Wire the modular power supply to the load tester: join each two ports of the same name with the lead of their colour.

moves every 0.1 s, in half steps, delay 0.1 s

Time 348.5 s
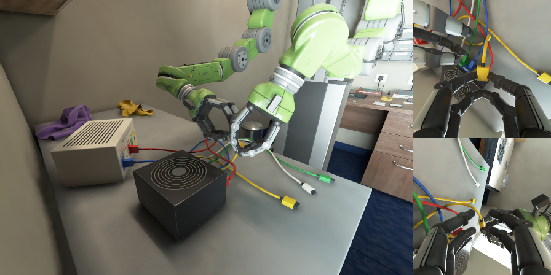C524 R514546365569544443545412487023t519480647i518519646m482519646r482480647e526506455 L518548345452588500585547475015t518515646i518485646m482496645r482506645e606504397

hold
hold
Re498496498 Le498508498
hold
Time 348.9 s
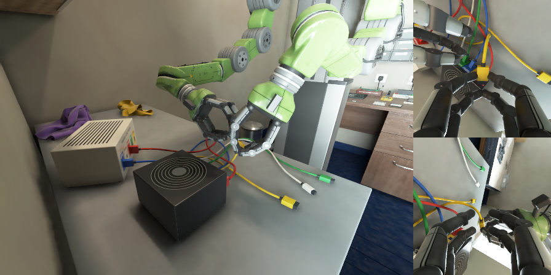C524 R514546365569544443545412487023t519480647i518519646m482519646r482480647e526506455 L518548345452588500585547475015t518516646i518485646m482496645r482506645e606504397

hold
hold
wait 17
Li499522490
Lt501484493i499522490
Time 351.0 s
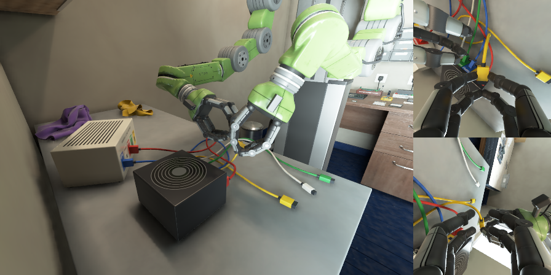C524 R514546365569544443545412487023t519480647i518519646m482519646r482480647e526505455 L518548345452588500585547475015t518516646i518485646m482496645r482506645e606505397

Li499522490
Li499522490
Li499522490
Li499522490
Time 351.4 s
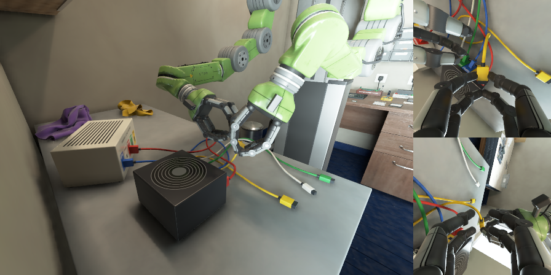C524 R514546365569544443545412487023t519480647i518519646m482519646r482480647e526505455 L518548345452588500585547475015t519516646i518485646m482496645r482506645e606505397

Li499522490
Li499522490
Li499522490
Li499522490
Li499522490
Li499522490
Li499522490
Li499522490
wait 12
R511508495494498503500
R523518485490496503500
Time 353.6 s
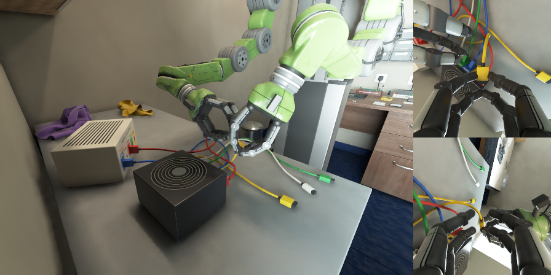C524 R514546365569544442545412487023t519480647i518519646m482519646r482480647e526505455 L518548345452588500585547475015t519516646i518485646m482496645r482506645e606505397

R528522481490496503500
R530520479494498503500
R526514481
R517508488 Lt500481491i499526487m500524485r500476485
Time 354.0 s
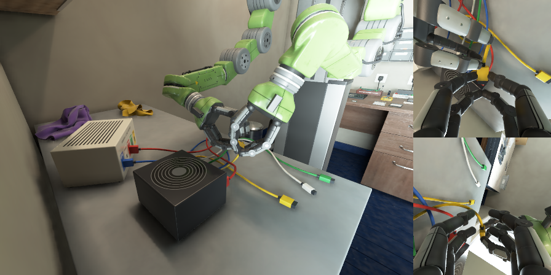C524 R520550361570542442547412493023t519480647i518519646m482519646r482480647e527507453 L518548345452588500585547475015t519516646i518485646m482496645r482506645e605505397

R510504495t500499500 Lt500477489i499531484m500528481r500471482
Lt500474486i499535480m500532477r500468478
R502498502 Lt500471484i500538476m500536473r500464474
Rt499500500 Lt500469482i500542472m500539469r500461470
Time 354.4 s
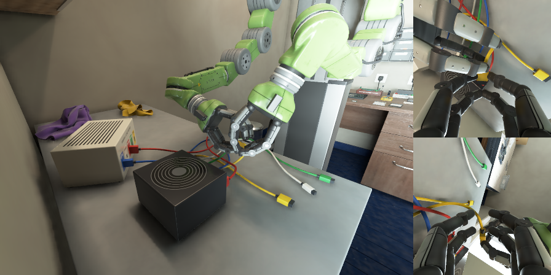C524 R522551360570542442547412493024t519480647i518519646m482519646r482480647e528508452 L518548345452588500585547475015t519515646i518485646m482496645r482506645e605505397

Lt500468481i500543470m500540467r500460468
hold
hold
Rt501504500i500497500m500497500r500504500
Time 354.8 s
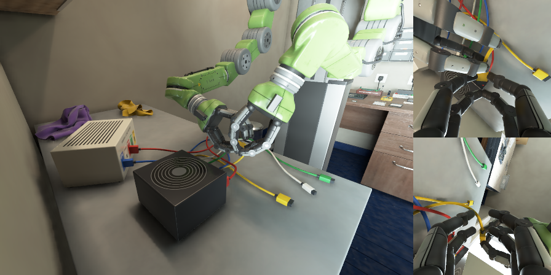C524 R522551360570542442547412493023t518480647i518519646m482519646r482480647e528508453 L518548345452588500585547475014t518515646i518485646m482496645r482505645e605505397

Rt501512500i500491501m500483493r500518493
Ri500491501m500482493
Rt500507500i500491500m500483492r500517492
Rm500484491r500516491
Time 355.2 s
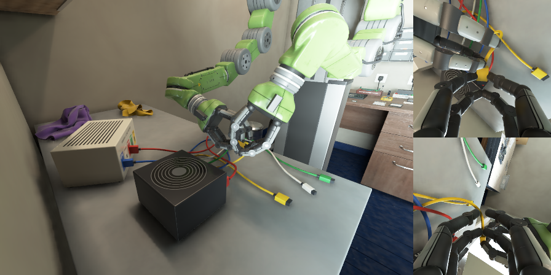C524 R522551360570542442547412493006t519490647i518512647m482507642r482494642e528508453 L518548345452588500585547475014t518515646i518485646m482496645r482505645e605505397

Rm500484491r500516491
Rm500484491
Lt501471483i499541473m500537470r500463471
Lt501470483i499542472m500538469r500462470
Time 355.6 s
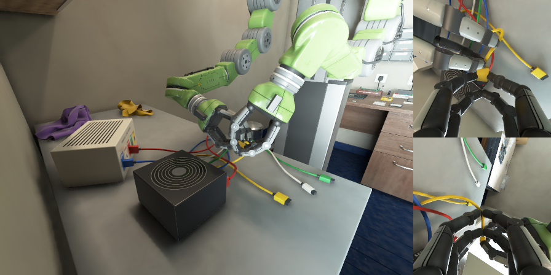C524 R522551360570542442547412493001t519491647i518508647m482507642r482495641e528508453 L518548345452588500585547475014t518515646i518485646m482496645r482505645e605505397

Lt500469481i499544470m500540467r500460468
Li499544470
Rm500484491 Li499544470
hold
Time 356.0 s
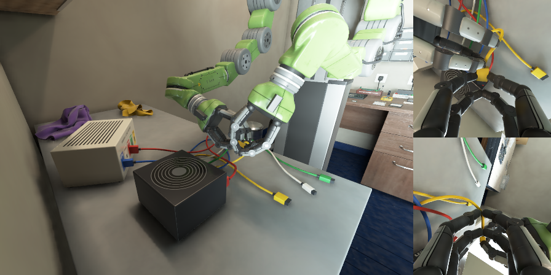C524 R522551360570542442547412493001t519491647i518508647m482507641r482495641e528508453 L518548345452588500585547475014t518515645i518485646m482496645r482505645e605505397

hold
hold
Lt501472485i499541474m500537472r500463473
Rm500484491 Lt501470484i499542472m500538470r500462471
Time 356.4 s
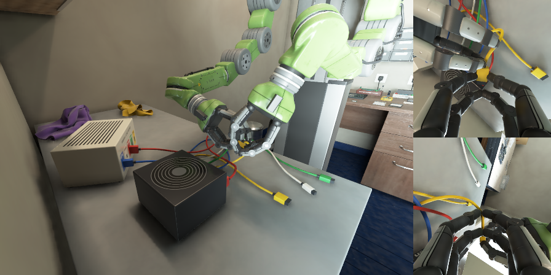C524 R522551360570542442547412493001t519491647i518508647m482506641r482495642e528508453 L518548345452588500585547475014t518515645i518485646m482496645r482505645e605505397

Lt501469482i499544469m500540467r500460468
Li499544469
Li499544469
Rt499494500i500507500m500509506r500490505 Li499544469
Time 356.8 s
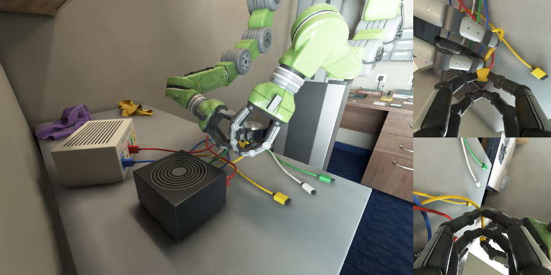C524 R522551360570542442547412493001t519491647i518508647m482506641r482495642e528508453 L518548345452588500585547475014t519515646i518485646m482496645r482505645e605505397

Rt499487499i500512500m500517507r500482506 Li499544469
R498496504t499486499m500520507r500479506 Li499544469
R491492511t500489499m500512503r500488502 Li499544469
R482486520m500501500r500499500 Li499543470m500539468r500461469
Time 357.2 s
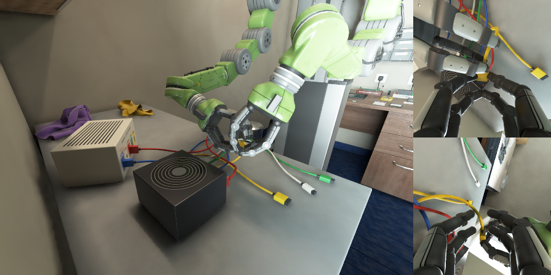C524 R521551360570542442547412493024t518478646i518518647m482523648r482478648e528508453 L518548345452588500585547475014t519515646i518485646m482496645r482505645e605505397

R475482525t500502500m500497498r500503499 Lt500475487i499536478m500533476r500467477
R473482525t500505501m500496498 Lt500481491i499529485m500525484r500475484
R478486521m500498499r500502499 Lt500486494i498522490m500519489r500481490
R487490513 Li498522490
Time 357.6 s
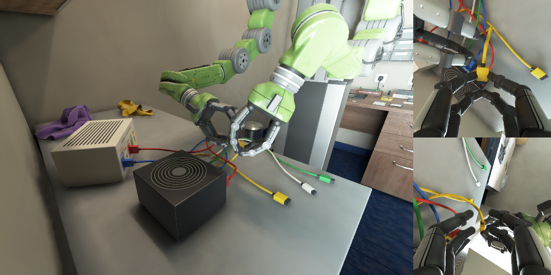C524 R516548365570542442547412493025t518479646i518520647m482520647r482479647e526507455 L518548345452588500585547475015t519515646i518485646m482496645r482506645e605505397

Li499522490m500520489
Li499522490
R502498502 Li499522490
Li499522490
Li499522490
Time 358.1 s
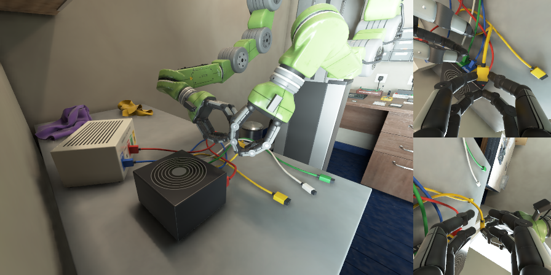C524 R514547366570542442547412493024t518480647i518520647m482520647r482480646e526506455 L518548345452588500585547475015t519516646i518485646m482496645r482506645e605505397

Li499522490
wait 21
R513506493498504498500
R525512485496506498500
R532516478496506498500
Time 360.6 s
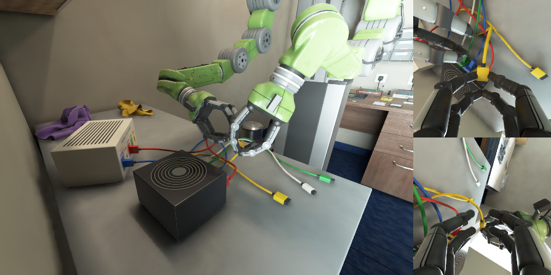C524 R515547365569541441547412493024t518480647i518520647m482520647r482480646e526507455 L518548345452588500585547475015t519516646i518485646m482496645r482506645e605505397

R532516476498504498500
R526512481
R515508488
R508504495 Lt500483493i500524488m500522487r500478488
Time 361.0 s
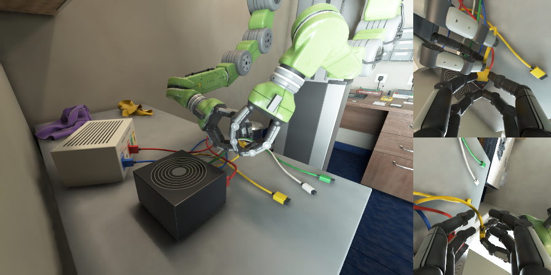C524 R521551360568539438545411493024t518480647i518520647m482520647r482480646e529509455 L518548345452588500585547475015t519516646i518485646m482496645r482506645e605505397

R504500500 Lt500485494i500522490m500520489r500480489
hold
hold
hold
hold
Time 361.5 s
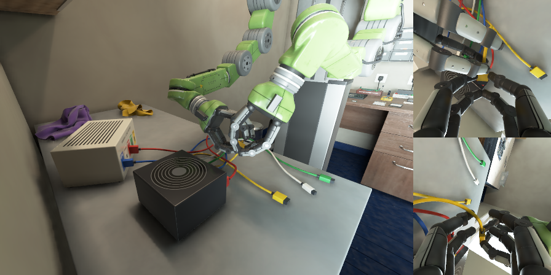C524 R522551359568539438545411493024t518480647i518520647m482520647r482480646e530509454 L518548345452588500585547475015t519516646i518485646m482495645r482506645e605505397

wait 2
Rt500512500i500490500m500489500r500511500
Rm500482493r500518493
Ri500490500m500482493r500518493
Rm500483492r500517492
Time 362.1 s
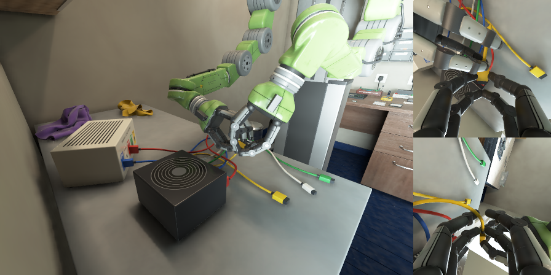C524 R522551359568539438545411493006t518490647i518512647m482510644r482491644e530509454 L518548345452588500585547475015t519516646i518485646m482495645r482506645e605505397

Rm500483491r500517491
hold
Rr500516491
hold
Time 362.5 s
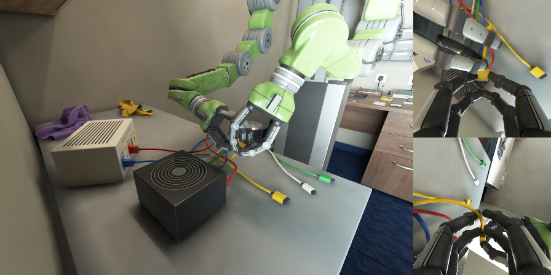C524 R522551359568539438545411493001t518491647i518508647m482509644r482491643e530509454 L518548345452588500585547475015t519516646i518485646m482495645r482506645e605505397

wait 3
Lt500492497i500512496m500511495r500490495
Lt499500500i500501500m500501500r500499500
Lt500501500i500499500m500499500r500501500
Lt500502500i500499500m500499500r500501500
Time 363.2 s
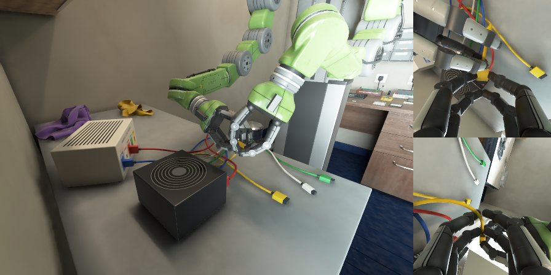C524 R522551359568539438545411493001t518491647i518508647m482509644r482491643e530509454 L518548345452588500585547475017t519516646i518484647m482495646r482507646e605505397

Lt500502499i500499499m500498499r500501499
Lt500503499i500498499m500498499r500502499
Lt500508500i500492499m500487500r500513500
Lt500506501i500490500m500484501r500515501
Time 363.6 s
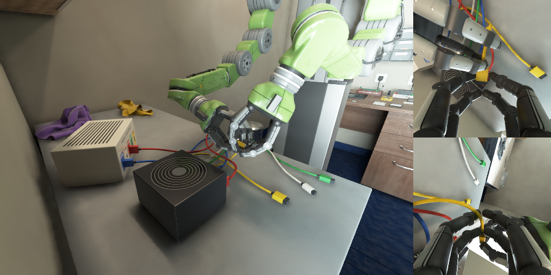C524 R522551359568539438545411493001t518491647i518508647m482509644r482492643e530509454 L518548345452588500585547475022t519519646i518481646m482492645r482508645e605505397

Lt500503501i500494501
Li500500501
L504490502t500499500
L512478501502498500500
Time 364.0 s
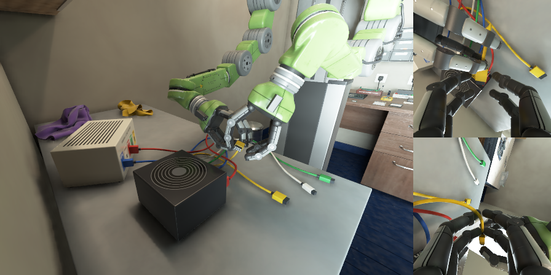C524 R522551359568539438545411493001t518491647i518508647m482509644r482492643e530509454 L518548345452588500585547475036t519525647i518473647m482477646r482523646e605505397

L518464500506490501500m500499500r500501500
L518452498513482505500i500501500
L505460493523472508500
L484482486533460510500
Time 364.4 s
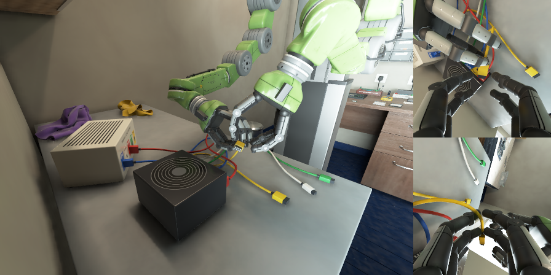C524 R522551359568539438545411493001t518491647i518508647m482509644r482492643e530509454 L521541345450587500586549483033t519524647i518476647m482476646r482524646e607502397

R500500502502502504500 L466502482539454510500
R500502500507506509500 L458508480541452510500
R500506502512508517500 L458510480543452509500
R500508504517512524500 L460510482543452509500
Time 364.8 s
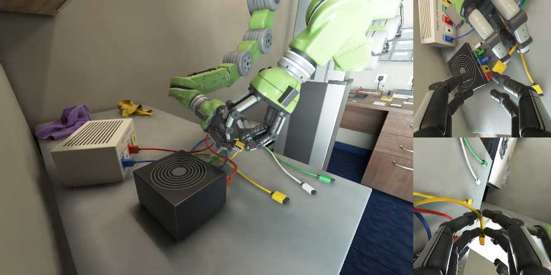C524 R522552359566543438548413490001t518491647i518508647m482509644r482492643e531510455 L515540341444582507581554525032t519524647i518476647m482476646r482524646e604500392

R502508504522514532500 L462510482545454509500
R502510502524518538500 L460510482545456509500
R500512502526518539500 L460510482547456507500
R498514502528520539500 L460512482549458505500
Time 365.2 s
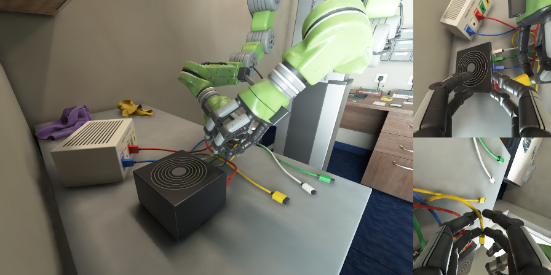C524 R521555359547564440564428473001t518491647i518508647m482509644r482492643e538511459 L506542337435575513562542566032t519524647i518476647m482476646r482524646e599497386

R498514500526520539500 L460512482547460503500
R500514500527520541500 L464512484543464503500
R500514502527520541500 L472514487534470502500
R500514502526518539500 L481520492528478501500
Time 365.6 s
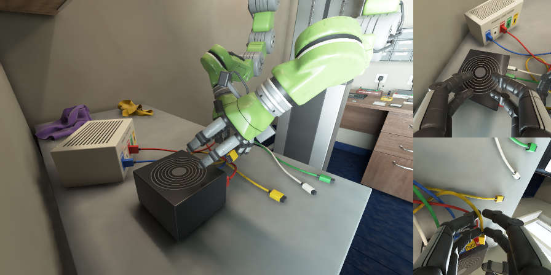C524 R520559360517585450575456451001t518491647i518508647m482509644r482492643e545511459 L497545333429568518539515591032t519524647i518476647m482476646r482524646e593494379

R498516500526518537500 L490524497520484502500
R496518496522516536500 L496524500510490501500
R491522493517514528500 L500522502504496502500
R487530487512510521500 L500516502
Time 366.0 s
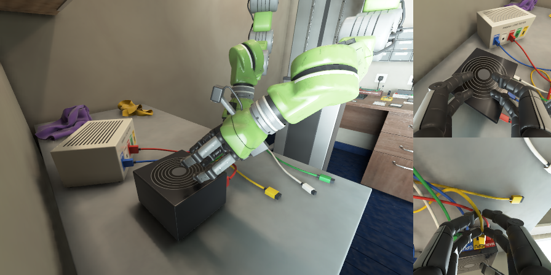C524 R518563359487593466576487436001t518491647i518508647m482509644r482492643e549509455 L494550332426565520527501596032t519524647i518476647m482476646r482524646e591493376

R484530486507506513500 L500518502
R487524487505502506500 L502526504
R491514493 L503530506
R494508497 Lr500498501
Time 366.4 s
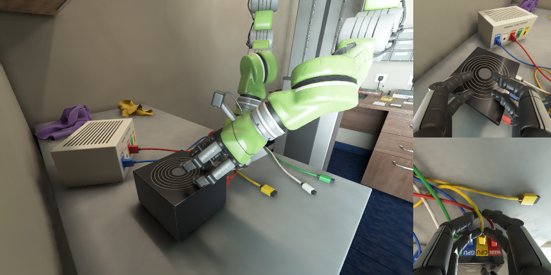C524 R515568357476593474573500432001t518491647i518508647m482509644r482492643e550508448 L494551331425563520526501597032t519524647i518476647m482477646r482525646e590494375

L503530506m500498501
Lr500498502
R498500498 Lr500497502
Lm500497502
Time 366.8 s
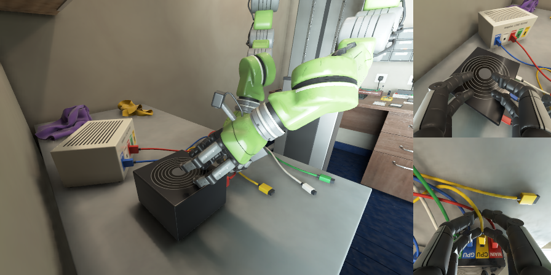C524 R515569357476593474573500432001t518491647i518508647m482509644r482492643e549508447 L494551331425563520526500597032t519524647i518476647m482477646r482525646e590494374

hold
R496502496 Lr500497502
R495502494
hold
Lm500496501r500497501
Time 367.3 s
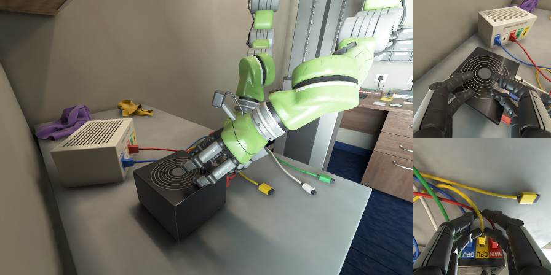C524 R515569356476593474573500432001t518491647i518508647m482509644r482492643e549508447 L494551331425563520526500596032t519524647i518476647m482477647r482525647e590494374

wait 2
R496502496502502502500 Lr500497501
R495502494507502505500
R493502493511502507500 L500532504m500496501
R493502493511502505500 Lr500497501
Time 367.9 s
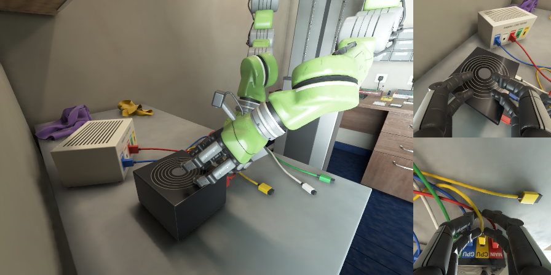C524 R514569356473594477572504431001t518491647i518508647m482509644r482492643e549507445 L494551331425563520526500596032t519524647i518476647m482477647r482524647e590494374

R495504492511502505500
R495504492511504505500 Lm500495501r500496501
R493502493509502505500
R491500493
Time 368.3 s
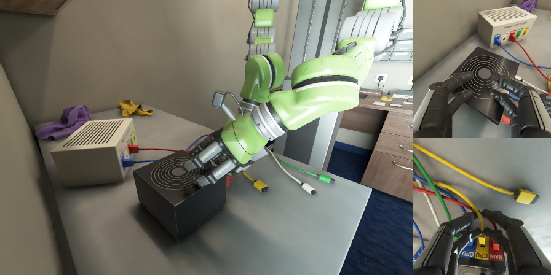C524 R513570355469594485571512430000t518491647i518507647m482509644r482492643e549504440 L494551331425563520526500596032t519524647i518476647m482477646r482524647e590494374

R493502493
R491502493
R491502493
R491500493 Lm500495502
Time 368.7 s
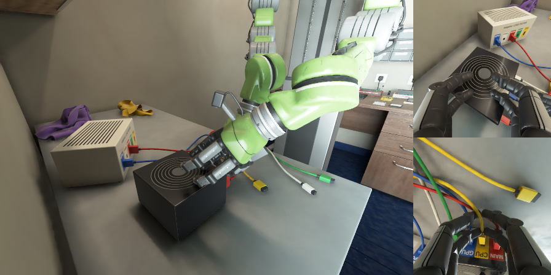C524 R512570354468594486571513431000t518491647i518507647m482509644r482492643e548503438 L494551331425563521526500596032t519524647i518476647m482476646r482524647e590494374

R491500491
R491500489 L503532506
R491500489
R489498487 L503532508m500495501
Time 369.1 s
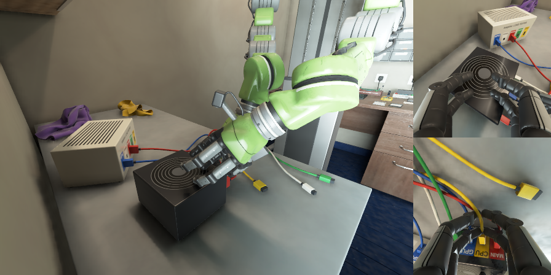C524 R511570353469594486571513431000t518491647i518507646m482509644r482492643e548503436 L494551331425563520526500596032t519524647i518476647m482476647r482524647e590494374

R486498485 Lm500495501
R486498483 L505532506
R486496483 L505532506
R484496484 Lr500500501
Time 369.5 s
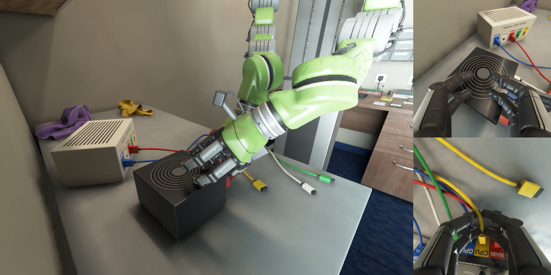C524 R511570353469594486571513431000t518491647i518507646m482509643r482491643e547502435 L494551332425563520526501597032t519524647i518476647m482474647r482521647e591494375

Lm500499501r500501501
Lr500502501
R491498489
Lm500499500r500503500
Lm500499500
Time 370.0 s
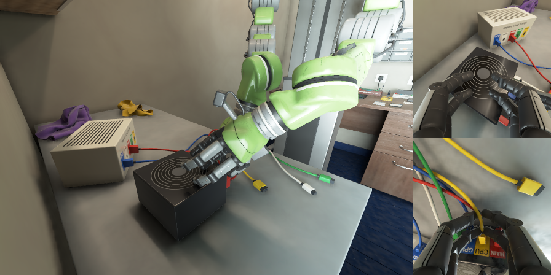C524 R510570352469594486571513431000t518491647i518506646m482509643r482492643e547501434 L494551332425563519526501597032t519524647i518476647m482474647r482522646e591495375

Lm500500501r500503501
Lm500500501r500503501
R493498491 L504532504m500500501
R493498493 L502532502r500503502
R495500494 L500532502m500500501
R498500496 Lr500502502
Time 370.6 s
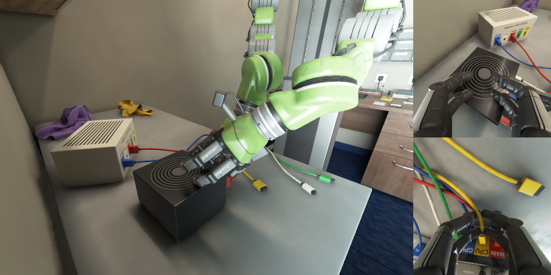C524 R510570352469594486571513431000t518491647i518506646m482509643r482492643e547501435 L494551331425563519526501597032t519524647i518476647m482477647r482524646e591494375

L500532504
R498502496
Lm500497501
Lm500496501r500499502
Rt500497499i500505500m500495499r500506499
Rt500492499i500512500m500509504r500491504 Lm500495501
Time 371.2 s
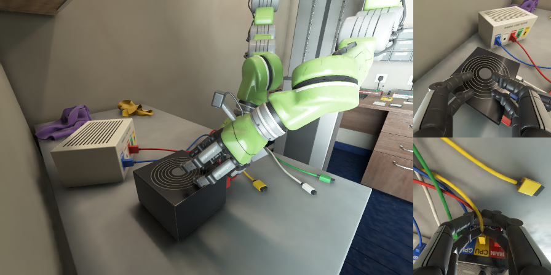C524 R510570352468594486571513431000t518491647i518506646m482509643r482492643e547502435 L494551331425563520526500597032t519524647i518476647m482478646r482526646e590494374

Rt500490499i500514500m500510504r500489504
Rt500491500i500514501m500511503r500488504 Lr500499502
Rt500497501i500512502m500508502r500490503 Lm500495501
Rt500502501m500507502r500491503
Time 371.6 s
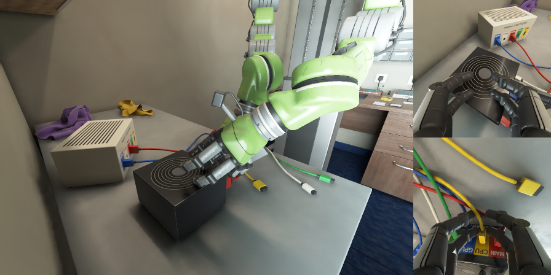C524 R510569352468594486571513431018t518481646i518515645m482515647r482486646e547502435 L494551331425563520526500596032t519524647i518476647m482477646r482525646e590494374

R496502496 Lr500499502
R496498496i500505502r500491502 Lm500495501
R496490496i500504502
R496478496i500503502m500504500
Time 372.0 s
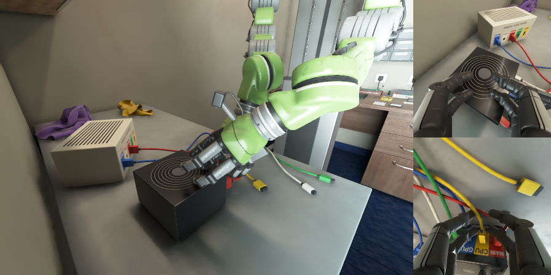C524 R510569352468594486571513431021t518483647i518520646m482518648r482484647e547502435 L494551331425563520526500596032t519524647i518476647m482477646r482524647e590494374

R494468499498502498500i500502502m500502500
R489470505493502495500i500501501m500500499r500499500
R484480516489500493500m500497499r500505499
R480490520487498493500i500499500m500496499r500506499 Lr500499501
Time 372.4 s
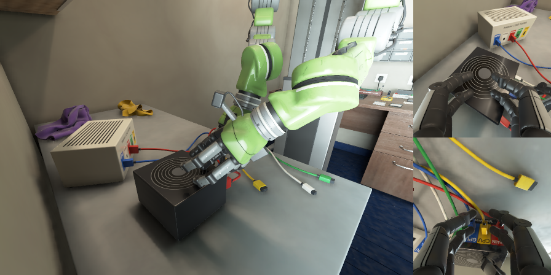C524 R510564353469594484571511430021t518483647i518520648m482521648r482477648e547501437 L494551331425563521526500596032t519524647i518476647m482477646r482525647e590494374

R480498522487500493500i500497499r500505499 Lm500494502r500498501
R484502518489500495500i500496499r500503499
R489502511494500497500i500497499
R492502505498500496500m500499500
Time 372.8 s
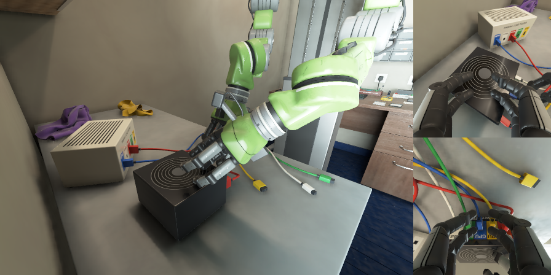C524 R506562357474593475571502430019t518483647i518518647m482518647r482483647e546505445 L494551331425563520526500596032t519524647i518476647m482477646r482525647e590494374

hold
R498504498500500500500
hold
Lr500497501
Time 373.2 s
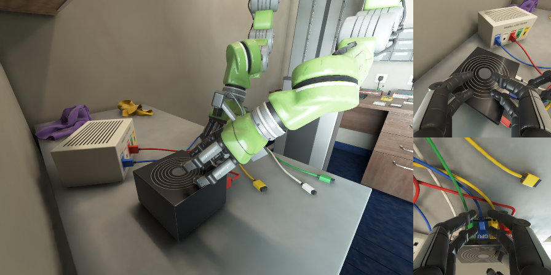C524 R506562358475593474571500430018t518483647i518517647m482517647r482483647e546506447 L494551331425563520526500597032t519524647i518476647m482477646r482525647e590494374

R498512502 Lm500493502
R501524506
R498536504
R496540498500498498500
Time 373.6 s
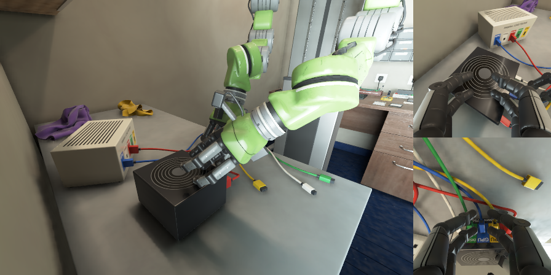C524 R506564359475593474571500430018t518483647i518517647m482517647r482483647e546507448 L494551331425563520526500597032t519524647i518476647m482477646r482525647e590494374

R494536497 Lr500497501
R494528497
hold
R496510498i500499500
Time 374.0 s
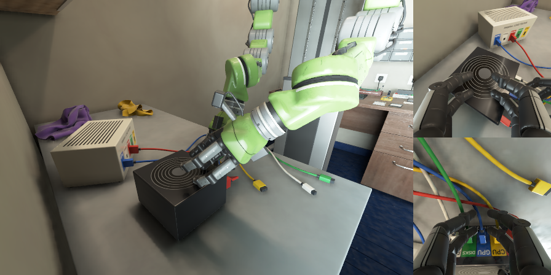C524 R505570358475593473572499431017t518483647i518517647m482517647r482483647e545508447 L494551331425563520526500597032t519524647i518476647m482477646r482525647e590494374

Lm500493502r500496501
hold
Rt500504500i500497500m500497500r500503500 Lm500493502
Rt500508500i500491500m500482493r500518493
hold
